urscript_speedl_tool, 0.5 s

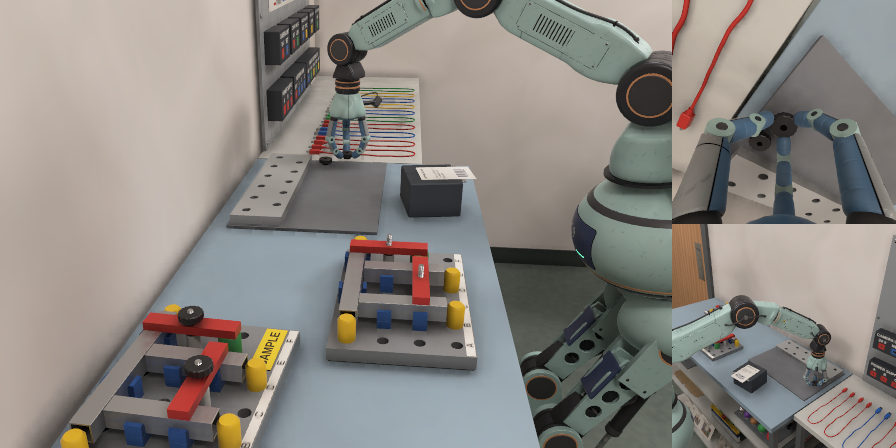R 27 477 1500, 0 100 -1, 4 -1 -100, 26, tips 0 -22 146, 18 11 146, -18 10 146. Base. Camera 1370, 0 41 91, 100 0 0

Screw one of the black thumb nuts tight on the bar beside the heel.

speedl(in_tool([0.008, 0.155, -0.070, 0.00, 0.01, -0.37]), a=5)
rq_move(235)
set_thumb([0.000, 0.000, 0.000])
set_index([0.000, 0.000, 0.000])
set_middle([0.000, 0.000, 0.000])
set_base([0.000, 0.000, 0.000])
